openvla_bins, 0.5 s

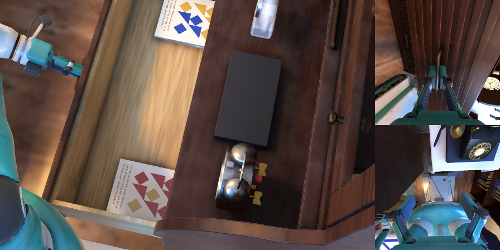R 37 373 667, -2 33 94, -22 92 -33, 96. L -256 -126 1260, 87 34 36, 44 -21 -87, 7. Camera 1717, 2 -33 -94

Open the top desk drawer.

128 128 128 128 128 128 255 128 128 128 128 127 128 51
